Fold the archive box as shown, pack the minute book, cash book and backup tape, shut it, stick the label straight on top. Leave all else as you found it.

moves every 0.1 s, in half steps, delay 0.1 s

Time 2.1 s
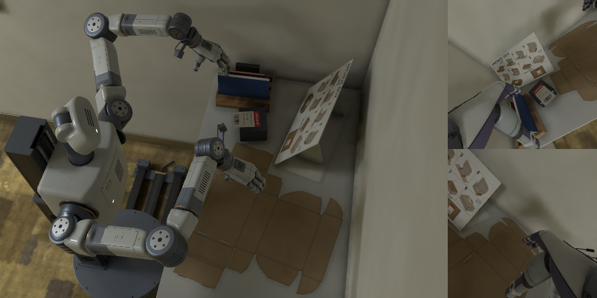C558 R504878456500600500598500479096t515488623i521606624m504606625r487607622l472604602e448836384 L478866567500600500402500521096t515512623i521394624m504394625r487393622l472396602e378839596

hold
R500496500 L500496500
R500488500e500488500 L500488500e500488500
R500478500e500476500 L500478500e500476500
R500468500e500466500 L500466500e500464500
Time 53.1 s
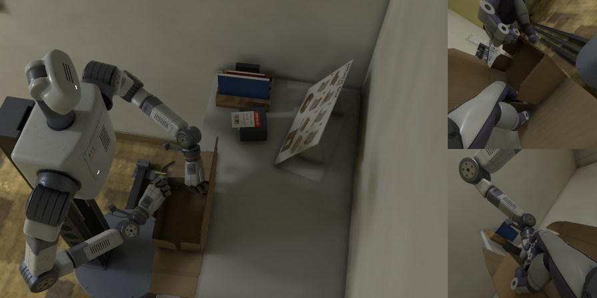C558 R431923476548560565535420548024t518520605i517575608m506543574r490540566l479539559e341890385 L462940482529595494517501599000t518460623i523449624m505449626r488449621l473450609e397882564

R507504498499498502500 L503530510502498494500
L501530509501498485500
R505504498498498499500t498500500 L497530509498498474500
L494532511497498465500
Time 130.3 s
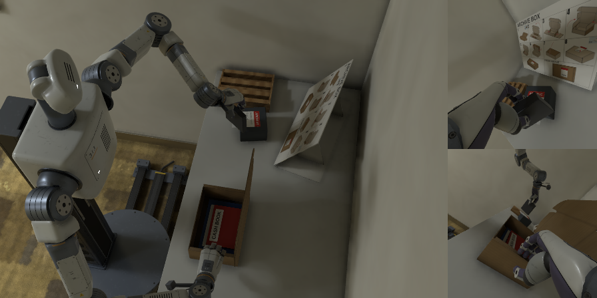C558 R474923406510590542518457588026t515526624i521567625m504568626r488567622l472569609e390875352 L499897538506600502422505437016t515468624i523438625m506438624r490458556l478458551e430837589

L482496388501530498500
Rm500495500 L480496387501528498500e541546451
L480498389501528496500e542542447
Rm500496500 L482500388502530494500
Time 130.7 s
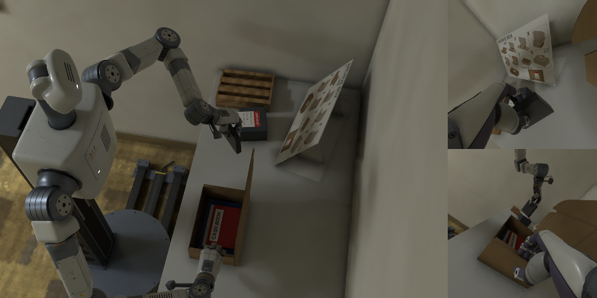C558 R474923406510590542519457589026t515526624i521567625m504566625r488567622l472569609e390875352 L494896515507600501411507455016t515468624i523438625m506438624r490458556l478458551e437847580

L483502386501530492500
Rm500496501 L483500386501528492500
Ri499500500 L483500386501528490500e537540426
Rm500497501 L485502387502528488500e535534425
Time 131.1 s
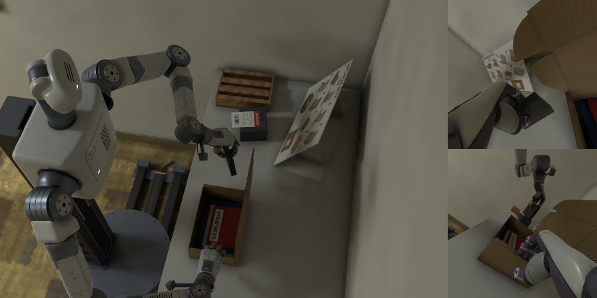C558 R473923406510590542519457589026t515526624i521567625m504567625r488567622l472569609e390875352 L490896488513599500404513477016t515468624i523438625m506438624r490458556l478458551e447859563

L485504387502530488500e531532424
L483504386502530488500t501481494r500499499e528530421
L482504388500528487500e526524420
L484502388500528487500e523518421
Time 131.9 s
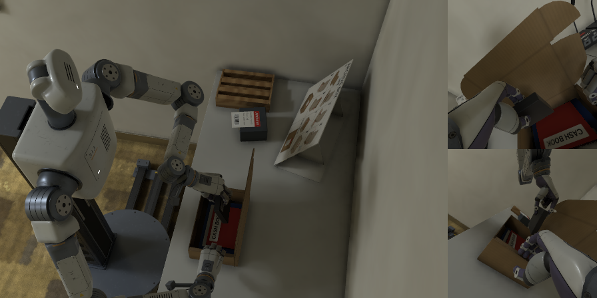C558 R473923406510590542518457588026t515526624i521567625m504568625r488567622l472569609e390875352 L484897446529596495405529513016t515469624i523438625m506438624r490457555l478458551e456867535

Rm499496500 L500500489
L503500499
hold
hold
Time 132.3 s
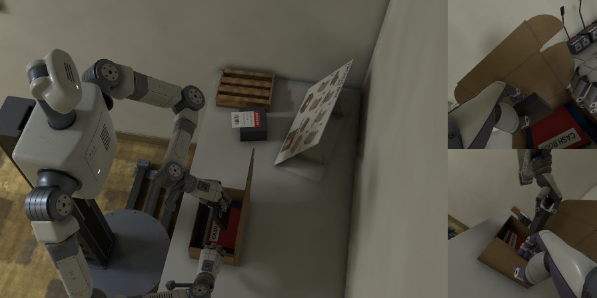C558 R473923406510590542518457589026t515526624i521567625m503568625r488567622l472569609e390875352 L483897442530595494407531517016t515469624i523438625m506438624r490457555l478458551e457867532

L504514499498500493500
Rm500496501 L507528498497502484500
L510548497494502475500
L512560496492502468500e477522505
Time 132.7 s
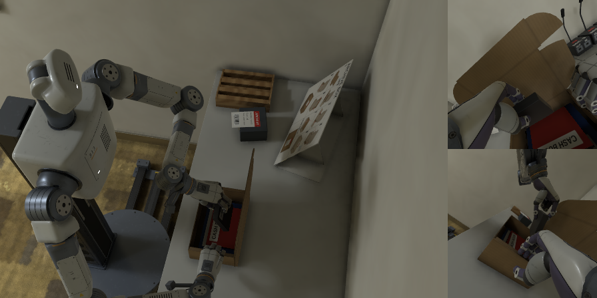C558 R473923406510590542518457589027t515526624i521567625m503568626r488567622l472569609e390875352 L484901442537592492409538517016t515469624i523438625m506438624r490457555l478458551e455869533

Rm501494500 L510568495492502468500e477524500
L510566495493500470500e477524494
L505562498494500475500e476524490
Rm500494499 L503554499495500477500
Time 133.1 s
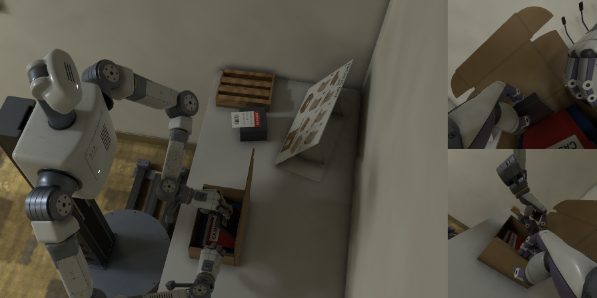C558 R473923406510590542518457588027t515526624i521567625m504569626r488567622l472569609e390875352 L487914441557581487420558515016t515469624i523438625m506438624r490457555l478458551e450873533

Rm500493499 L498538499496500482500
L498526499498500489500t501485495i499507498m500506498
L499514502500500500500t500495498i500502499m500502499
L499512504504498508500t500501500i500499500m500499500
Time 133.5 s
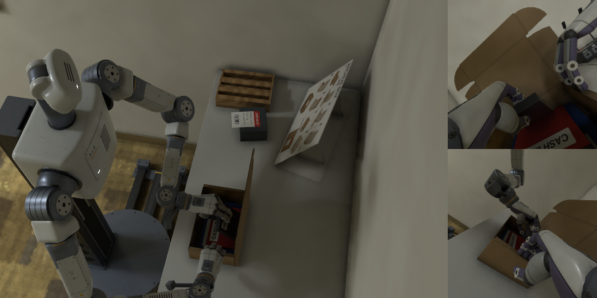C558 R473923406510590542518457588027t515526624i521567625m504568626r488567622l472569609e390875352 L486921441566574485427567514016t515469624i523438625m506438624r490457555l478458551e447877530

Rm500493499 L499510504504498512500t500503500i500497500m500497500
L500506500502498511500t500501500i500498500m500498500
L500504500503500510500t500501500i500497500m500497500
L498504499503500510500t500505500i500494500m500494500r500501501l500500501
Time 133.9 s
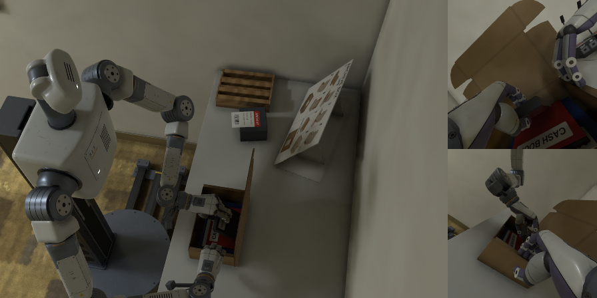C558 R473923406510590542518457588026t515526624i521567625m504567625r488567622l472569609e390875352 L486922441560579488422562514022t515473624i523435625m506435624r490457555l478458551e446877531

L496504501503500510500t500509500i500491501m500492501r500502504l500502504
L496504499501500509500i500495501m500495501r500501503l501503505
L496506501503502510500t501509499i500493500m500494500r500501506l500501503
L496506501503502510500t501507499m500495500l501502503
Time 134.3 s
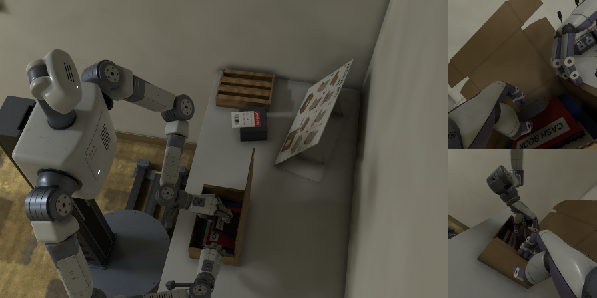C558 R473923406510590542518457588026t515526624i521567625m504567625r488567622l472569609e390875352 L484923442555583489419556515039t515482624i524427626m506428625r490459559l478460555e446877531

L497508501502500511500t501508499i500494499m500493500r500500502l501501503
L496508499500500511500t500507500i500494500m500494501r500500502e504496499
Rm500495500 L496510499503500510500t500506500i500495500m500495500r500500502e506496500
L494510500503500510500t500505500i500495500m500495500l500500502e504498499
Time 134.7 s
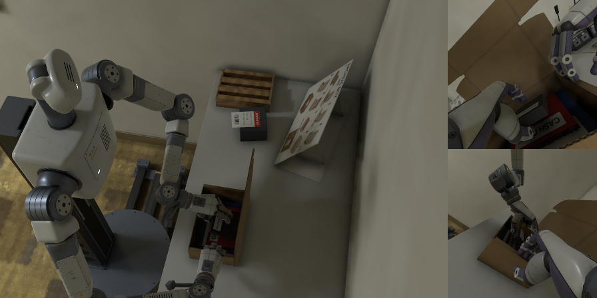C558 R473923406510590542518457588026t515526624i521567625m504567625r488567622l472569609e390875352 L482925442548587490415549517059t515493624i524419625m506419626r490459564l479461558e447877532

L494512500503500510500r500500502
L494512500503500510500t499500500
L493516502503500510500t500498500r500501501
R499514497 L491512501501502509500t500496501
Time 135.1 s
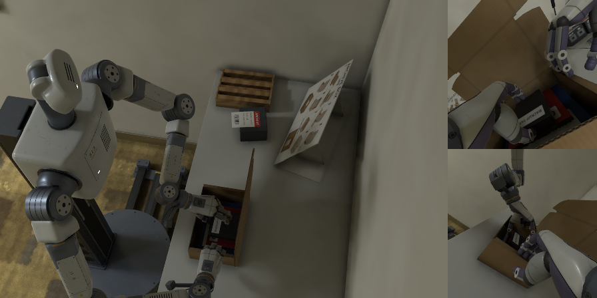C558 R473923406510590542518457588026t515526624i521567625m504567625r488567622l472569609e390875352 L481927442543590492412544518065t515496624i524416625m506416625r490459565l479461559e447877532

R499502496m500496501e503490491 L495476502502502507500t500496501
R499484491 L503434503501502504500
R497460478497498503500 L514412513501510509500t500498500e532458535
R493442466m500502500 L517414525504518514500e539444552
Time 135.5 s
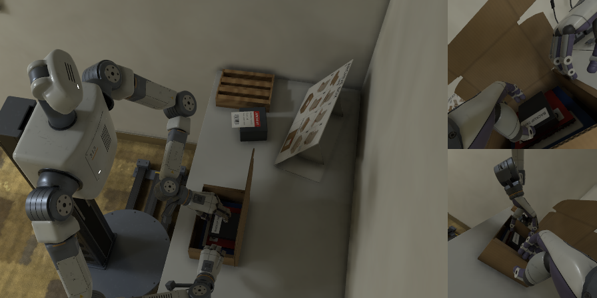C558 R473921405509591541519458589024t515526624i521567625m504563626r488567622l472569609e390874350 L480920443539592491410540520061t515492625i524416625m506416625r490460566l479461560e448875534

R493446466m500504499 L515430529504518514500e533444552
R494462475 L511452523503514510500
R496480486m500502500 L508476513502510507500
L503492503501504503500
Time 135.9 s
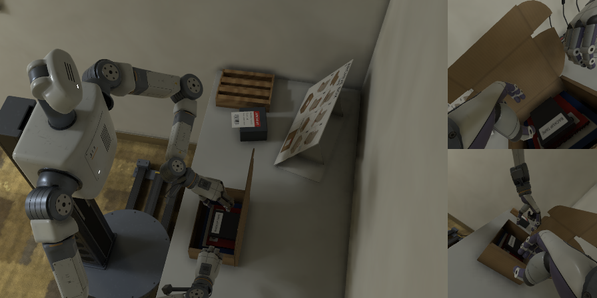C558 R472911398508591540518459589026t515526624i521567625m504567625r488567622l472569609e388869345 L483907448530595489410532531060t515491624i524416625m506416625r490460566l479461560e455865544

R500500500 L500500500
hold
hold
hold
R501500498
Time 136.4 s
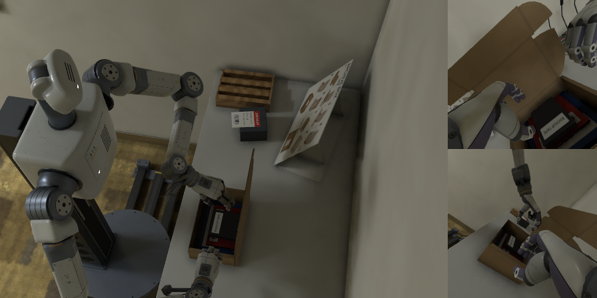C558 R472910398508591540518459589026t515526624i521567625m504567625r488567622l472569609e388868344 L483906448529595490410531532060t515491624i524416625m506416625r490460566l479461560e455864545

R499500497 L498500499
hold
hold
hold
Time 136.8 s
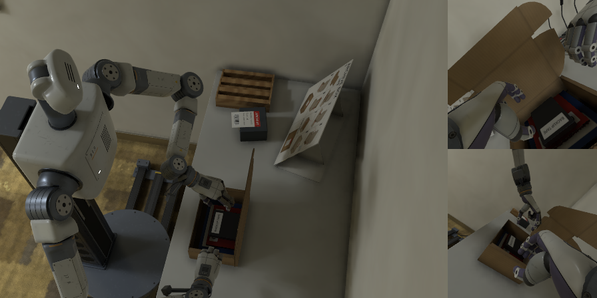C558 R472910398508591540518459589026t515526624i521567625m504567625r488567622l472569609e388868344 L482906448529595490410531532060t515491624i524416625m506416625r490460566l479461560e455864545

Lt500501500i500499500m500501500
Lt500505501i498493501m499510498
Lt500513501i495486501m499529481
Lt500517499i494485500m500535463
Lt500515497i494487497m501526460
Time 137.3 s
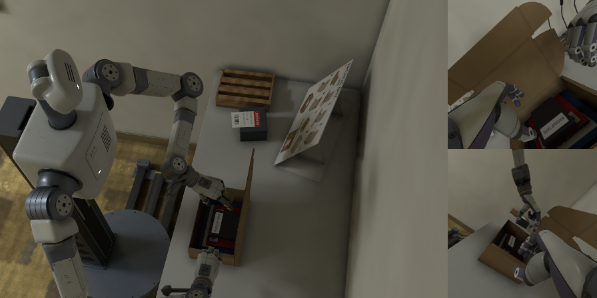C558 R472910398508591540518459589026t515526624i521567625m504567625r488567622l472569609e388868344 L482906448529595490410531532064t515500626i520404626m505438613r490460566l479461560e455864545

Lt500509498m501512473
Lm501504489
Lm500501493
Lm500500495
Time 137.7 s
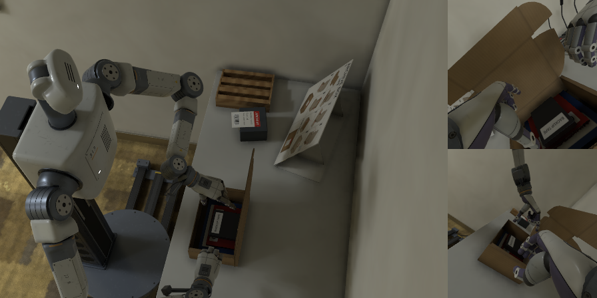C558 R472910398508591540518459589026t515526624i521567625m504567625r488567622l472569609e388868344 L482906448529595490410531532071t515512623i516395623m506457579r490460566l479461560e455864545

Rt500499501i501501501
Rt500492502i500510502m500494496r500497498
Rt499479502i497523502m501479478r501482487l503489496
Rt500472500i495531499m502477461r502473468l506474482
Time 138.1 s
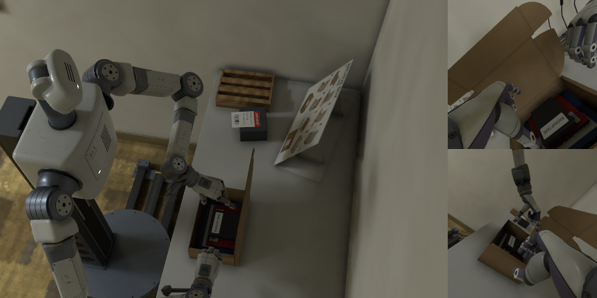C558 R472910398508591540518459589032t515521625i521574627m504563622r488565620l472569609e388868344 L482906448529595490410531532071t515512623i515395623m506457574r490460566l479461560e455864545

Rt500471497i495526496m501486459r502479457l506472465
Ri498515496m501498475r501491464l504483460
Rt500490498i498506498m501500489r500501481
Ri499503499m500500495r500500494
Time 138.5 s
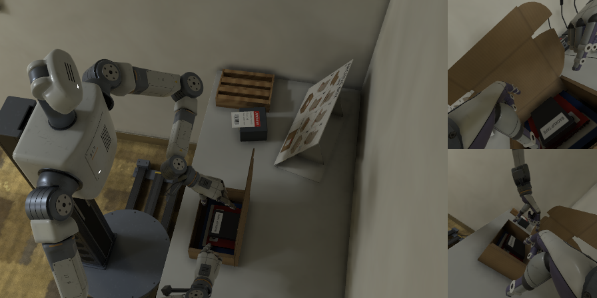C558 R472910398508591540518459589069t515490623i516603625m506544578r490539573l479538568e388868344 L482906448529595490410531532071t515512623i515395623m506457574r490460566l479461560e455864545

Rr500500498
Ri500501500r500500498l501500498
Rr500500498
Rr500500498l500500498
Rr500500498 Le493508502
Le471532505
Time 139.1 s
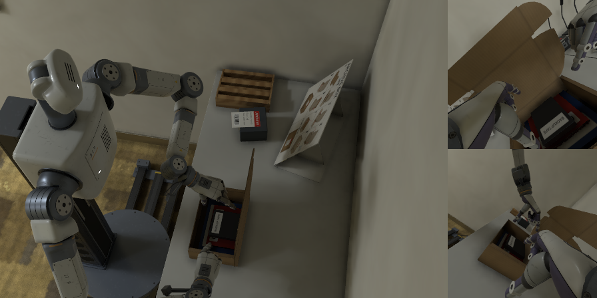C558 R472910398508591540518459589071t515488623i515604624m506544574r490540568l479538561e388868344 L482906448529595490410531532071t515512623i515395623m506457574r490460566l479461560e455864545

Rl500501499 L498500499e447554505
Le434562500
Le427562496
Le425560491
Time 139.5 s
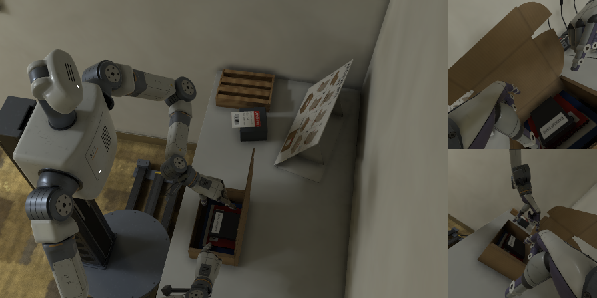C558 R472910398508591540518459589071t515488623i515604624m506544574r490540567l478539560e388868344 L482906448529595490410531532071t515512623i515395623m506457574r490460566l479461560e446873545

Le425556484
Le421554479
Le417550471
Le415546464
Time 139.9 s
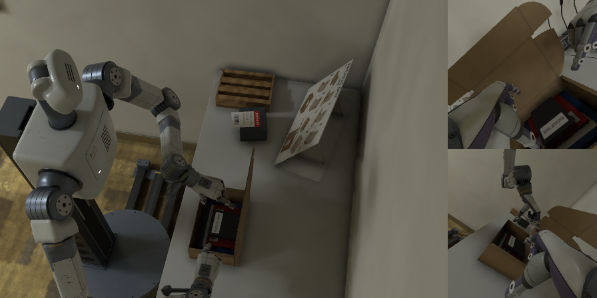C558 R472910398508591540518459589071t515488623i515604624m506544574r490540567l478539560e388868344 L482906448529595490410531532071t515512623i515395623m506457574r490460566l479461560e426887540

Le413542457
Le412538450
Le412530444
Le428520451
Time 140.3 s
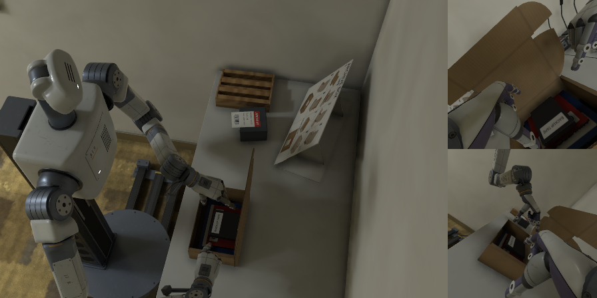C558 R472911398508591540518459589071t515488623i515604624m506544574r490540567l478539560e388868344 L482906448529595490410531532071t515512623i515395623m506457574r490460566l479461560e408895531

L500500500
hold
hold
hold
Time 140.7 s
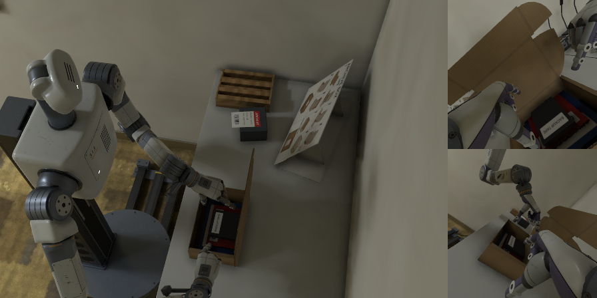C558 R472910398508591540518459589071t515488623i515604624m506544574r490540567l478539560e388868344 L482906448529595490410531532071t515512623i515395623m506457574r490460566l479461560e404896527

hold
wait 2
R497492497492506499500t500504501i500495501 L503496516504510501500t500496501i500508502
R492480493484512498500t500511501i500488501 L505492535508524501500t500489501i500519502
R485468488471518498500t500513501i500488500 L507488558512538502500t500487501
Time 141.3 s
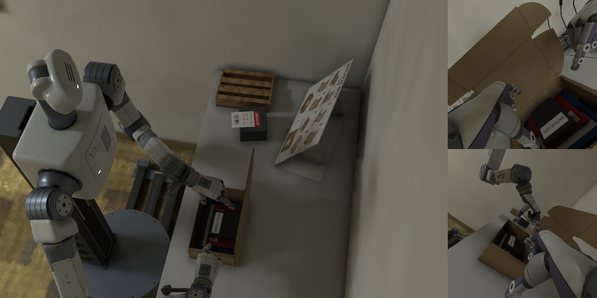C558 R471910397509593536521463590066t515490624i515600626m506544574r490540567l478539560e385866342 L483906450528595490412530537066t515510624i515400625m506457574r490460566l479461560e406894533

R482460485465520498500t500513500i500492499 L507486570516548503500t500487500i500513500
R483456483462522493500t500512500i500491499 L508484579518552504500t500488500i500512500
R490454481463518489500t500513500i500487500 L510484580518554504500t500487500i500511500
R500458481469504481500t500513500i500487500 L509482577516554503500t500487500i500505500
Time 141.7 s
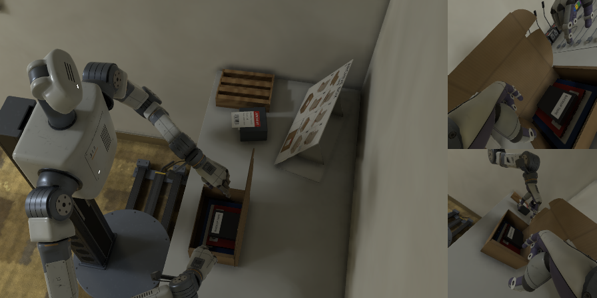C558 R468903394515598514532482593045t515505624i515588625m506544574r490540567l478539560e381858335 L484904463524597492426524563042t515495624i515418625m506457574r490460566l479461560e416886552

R513464481478488473500t500508500i500493500r500500499l500500499 L508482579518554504500t500499500i500502500
R522478485489474471500t500501500i500497500l501500500 L508484579518554504500t500494500i500509499m500500498r500500499l500499499
R527486488497466471500t500502500 L512484576516554502500t500497500i500501500m500499500r500500501l500499500
R529492489502464471500t501507499i501491499m500500499l500500499 L513484570515554499500m500500501r500500501
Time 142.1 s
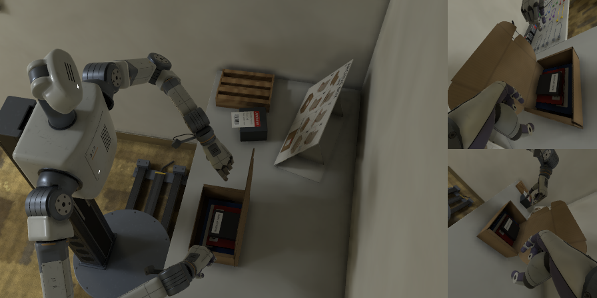C558 R472895389534594500521492597029t515516624i515576625m506544574r490540566l479539559e380854332 L485900481520598497460511591027t515484625i516428625m506457573r490460565l478461559e428860578

R529494489502464471500t501520496i502479495m500500497r500500497l500500497 L516484563512554496500m500500501
R529494489502464471500t500499500i500502500m500500501r500501500l500500501 L521484550506554489500
R531494490504462472500r500500501l500500501 L525486536500554483500
R530494492503462473500t499490502m500500502 L529490519493550476500
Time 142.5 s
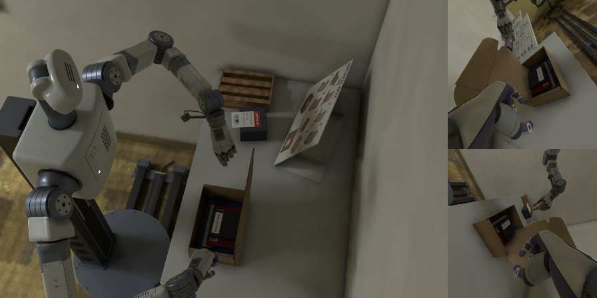C558 R478893388549586511497490599010t516528623i516563623m506543572r490540564l479539558e381856333 L489896492523597496493505600027t515482624i516425625m506456574r490460566l478460559e430849583

R533494490501462473500r500500501 L535490508490548473500
R533494490502464471500t500499500 L537492498487548472500
R531496490502464471500 L539492497485548469500
R532494488501464473500 L537494496483546469500
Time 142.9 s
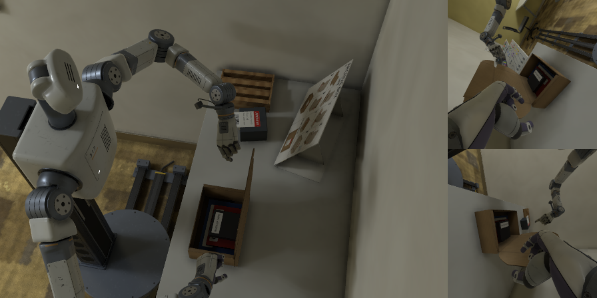C558 R486891386561573530465492593026t515518624i516576625m506543574r490540566l478539559e389861338 L497894494537590477534510594026t515482624i516424625m506456574r490460566l478460559e431851582

R531494490501464473500 L539492497483546469500
R528496493502470477500 L541494497483546469500
R521498495502478484500 L542494496485544469500
L542492496485544469500
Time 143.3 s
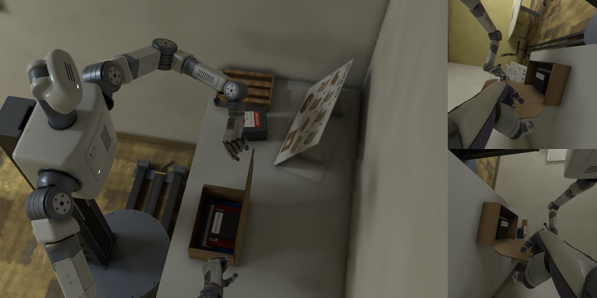C558 R491890385565563544445498584026t515518624i516576625m506543574r490540566l478539559e396862342 L504892493544578456561510579026t515482624i516424625m506456574r490460566l478460559e434855577

L540494495485544471500
R500500500500500500500 L533494497488538475500
L524496498491526482500
L513498498495514490500
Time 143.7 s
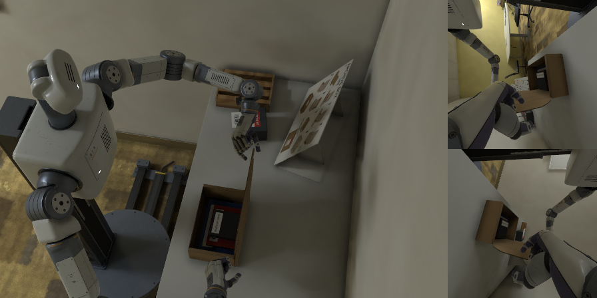C558 R492890385564560547441500581026t515518624i516576625m506543574r490540566l478539559e398862343 L513890491541562433584502554026t515482624i516424625m506456574r490460566l478460559e443860566

hold
hold
hold
R502500507 L498500493
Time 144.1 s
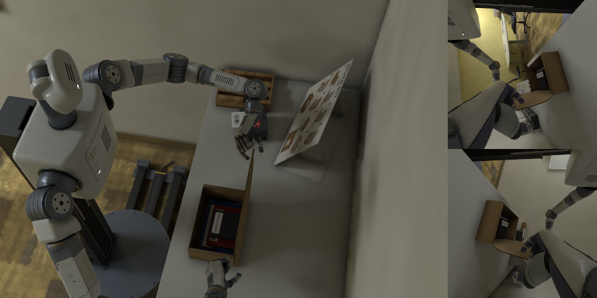C558 R492890385564560547441500581026t515518624i516576625m506543574r490540566l478539559e398862343 L514889490540560431586500550026t515482624i516424625m506456574r490460566l478460559e444860566

R504500518 L498500482
R507500530 L493500470
R508500537 L492500461
R511500542 L492500457
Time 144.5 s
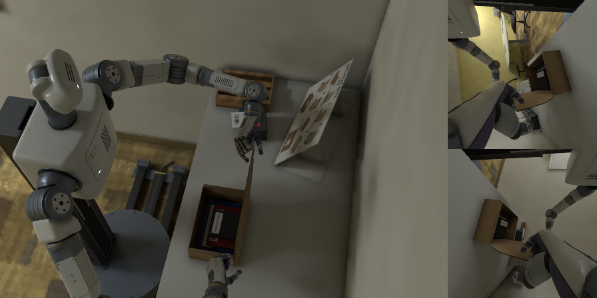C558 R493890388564560547441500581026t515518624i516576625m506543574r490540566l478539559e399863344 L513889487541560431586500551026t515482624i516424625m506456574r490460566l478460559e444860565

R510500544e514504509 L492500457
R509500535 L493500466
R504500525 L495500477
R502500513500498500500 L498498489
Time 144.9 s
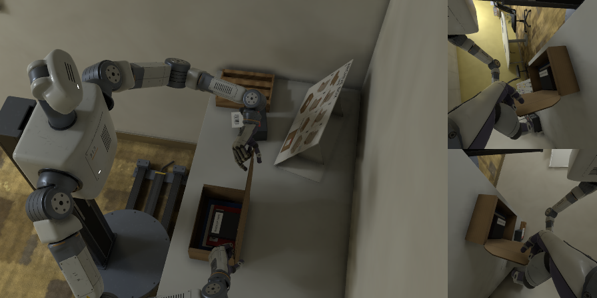C558 R495890396564560547441500581026t515518624i516576625m506543574r490540566l478539559e402864346 L512890479540560431586500551026t515482624i516424625m506456574r490460566l478460559e445862561

hold
hold
R500500500t500505500i499496500 Lt500495500i500505500
hold
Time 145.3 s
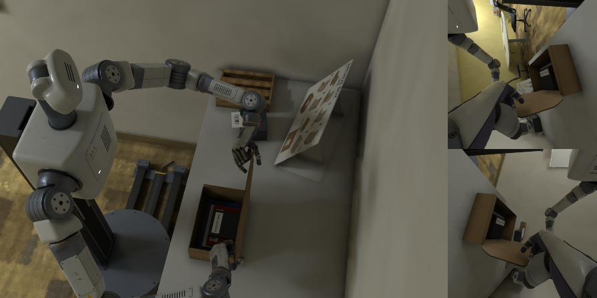C558 R496890398564560548440500580026t515518624i515576625m506543574r490540566l478539559e402864346 L511889477541560431586500551026t515482624i516425625m506457574r490460566l478460559e445863561

Rt500505500i500496500 Lt500495500i500505500
Rt500504500i500496500 Lt499496500i499505500
Rt500504500i500496500 Lt499496500i499505500
Ri500496500 Lt500496500i500505500
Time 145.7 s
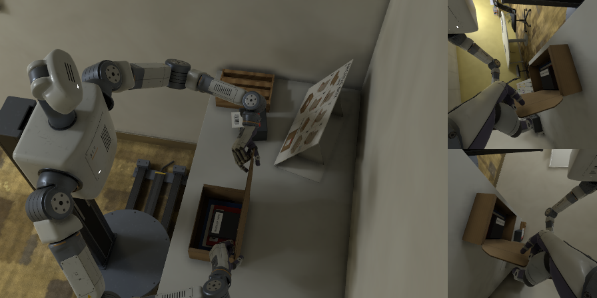C558 R496890398564560548440500580018t515524624i515571625m506543574r490540566l478539559e402864346 L511889477540560431586500551018t515476625i515430626m506457574r490460566l478460559e445863561

Rt500504500i500496500 Lt500495500i500506500
Rt500504500i500496500 Lt500495500i500506500
Rt500504500i500496500 Lt500495500i500506500
Rt500504500i500496500 Lt500495500i501506500
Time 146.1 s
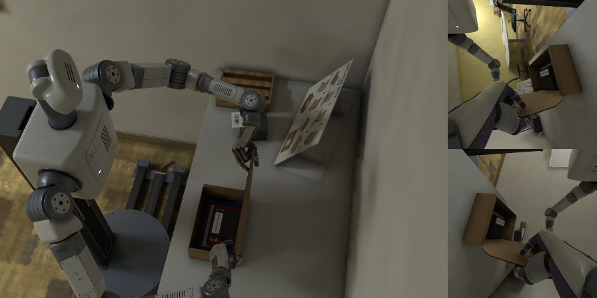C558 R496890398564560548440500580011t515529624i515566625m506543574r490540566l478539559e402864346 L511889477540560431586500551008t515471625i515438626m506457574r490460566l478460559e445863561

Rt500504500i500495500 Lt500501500i501506500
Rt500499500i500495500 Lt500498499i500503499
Ri500495500 Lt501491498i501508497m500500499r500500498l501500499
Ri501495500 Lt501484495i502513494m500500497r500500497l501500497
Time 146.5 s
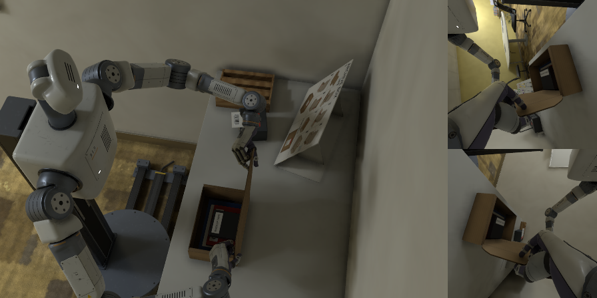C558 R496889398564560548440500580006t515532624i515561625m506543574r490540566l478539559e402864346 L511889477540560431586500551006t515470625i516442626m506457574r490460566l478460559e445863561

Ri501495500 Lt502482494i503516493r500500497
Ri501495500 Lt501487495m500500497r500500497l500500497
Ri500495500 Lt501490497i503515494m500500497r500500497
Rt500502499i500498499 Lt500491497m500500497r500500497l500500498
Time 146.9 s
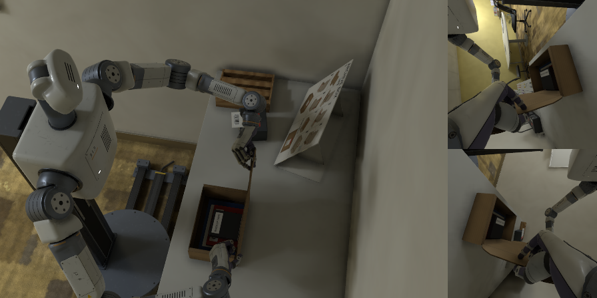C558 R496890398564560548440500580006t515529624i516556626m506543574r490540566l478539559e402864346 L511889477540560431586500550000t516461622i516444624m506456571r490460563l479460556e445863561

Rt501509498i501493497m500500499r500500499l501500499 Lm500500497r500500497l501499498
Rt501516496i502487495m500500497r500500497l501500497 Lm500500497r500500497l501499498
Rt502518495i503484493
Rt501513496i503484493m500500497r500500497l501500497 Lt501491497m500500497r500499498l500500498
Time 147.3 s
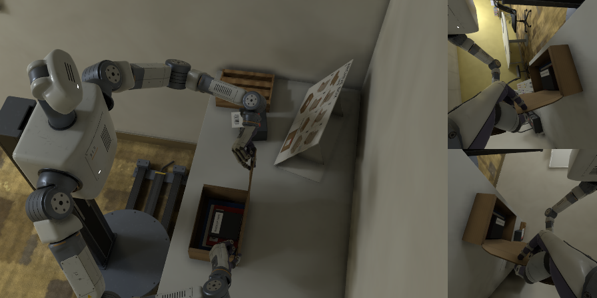C558 R495890398564560548440500580000t515533623i516554625m506543573r490540565l479539558e402864346 L511889477540560431586501550000t516461622i518445624m506456567r490460559l479460554e445863561

Ri503482492m500500497r500500497
Rm500500497l501501498
R500500500m500500497r500500497l500500498 Lt501490497m500499498r499499499l500499499
R496502501498508499500t500511497i497485493m500500497l500500498 L494502500500492500500
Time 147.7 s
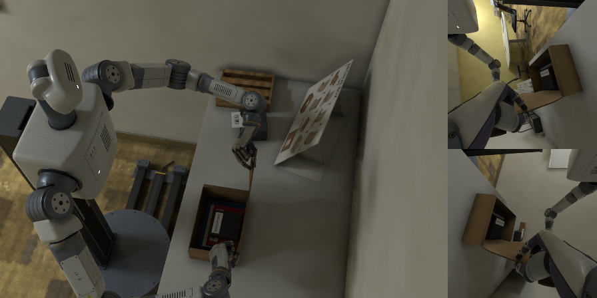C558 R495889398564560548440499580000t516536623i522551625m506544569r490540561l479539555e402864346 L511889477540560431586500550000t516462622i518446624m506456564r491459557l479460552e446863561

R488502504498516499500m500500497r500501497l500500498 L487502500501486498500
R478502509499524497500t501512496m500500497l500501498 L475502500501478498500r500498499
R473502512499528497500 L469502498501472498500e455500544
R473502516501530498500t503512496i495486493m500501498r500501498l500501499 L467502497498468499500e453496545
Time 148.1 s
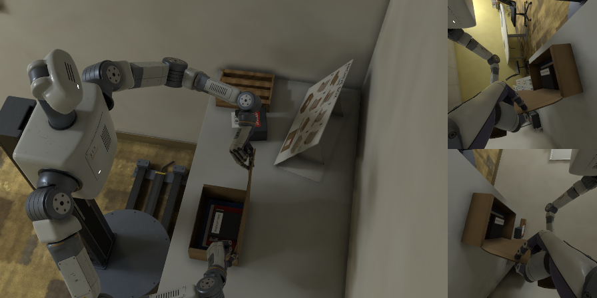C558 R493889399568560542448500585000t516536623i525550624m506544565r490541558l479540552e397865345 L509889477546560434582500558000t516462623i518446624m506455563r490458557l478458551e441864564

R474504519501532498500 L468502493498468499500
R475502523499532497500 L470502489499468497500t502489496
R477502524499532497500t505512496r499501499l500501499 L470502488499470497500t502491497i500509497
R480502527501532498500 L469504485499468497500t502492497i500506498
